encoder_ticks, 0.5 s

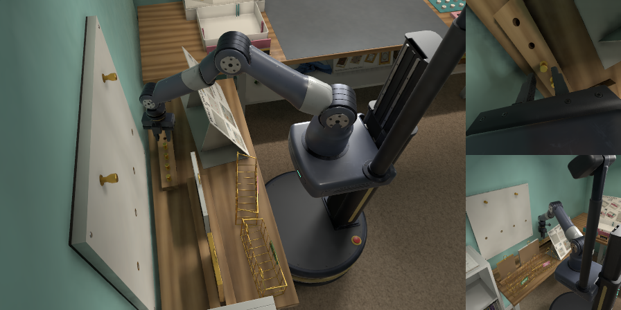R joints 20 67 54 0 59 -95, 623 -200 93, 0 0 -100, -97 26 0, 32. Torso joints 514. Base. Camera 525 661 1136, -12 -57 -81, -98 20 0
2272,2815,2661,2051,2715,969,32,514,0,0,2048

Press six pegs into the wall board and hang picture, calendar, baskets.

2271,2856,2652,2051,2683,970,32,514,0,0,2048
